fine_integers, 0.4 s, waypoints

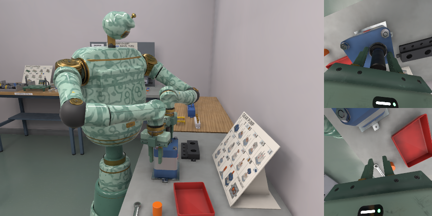R 408 -108 155, 0 1 -100, 94 34 1, 26. L 323 71 167, -1 -1 -100, -9 100 -1, 54. Base. Camera 960 -741 621, -61 74 -28, 77 64 0
40768,-10831,15477,-18001,-25701,-151,2643,32312,7117,16716,1403,-31301,139,5410,0,0,0

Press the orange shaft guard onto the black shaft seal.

41567,-11664,15224,-18000,-25703,-148,5243,32302,7162,18080,1385,-31295,109,5410,1,1,-1
